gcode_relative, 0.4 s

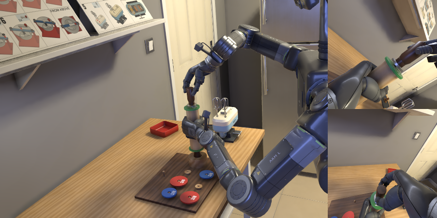R 470 -131 346, 33 30 -89, 69 -72 1, 30, tips 15 25 124, 24 69 125, 7 70 125, -10 42 56, -22 42 51. L 470 -167 217, -5 -100 0, -100 5 -1, 6, tips 16 -32 122, 20 -57 123, 4 -47 121, -12 -52 120, -28 -88 109. Base. Camera 196 1092 751, 29 -89 -35, -96 -26 -12

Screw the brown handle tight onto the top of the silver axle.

T1 G91 G1 X0.3 Y-0.9 Z0.9 A-6.7 B6.0 C40.7 S33.6
T1 M100 (thumb) 0.6 -2.3 0.0
T1 M100 (ring) 0.5 -0.5 5.3
T1 M100 (little) 0.6 -2.0 5.2
T2 G91 G1 X-0.2 Y-0.8 Z0.0 A0.0 B0.0 C0.0 S0.0
T2 M100 (thumb) -0.7 -1.0 -0.8
T2 M100 (index) 0.3 0.8 -1.1
T2 M100 (ring) -0.8 -2.0 0.5
T2 M100 (little) -0.5 1.1 0.1
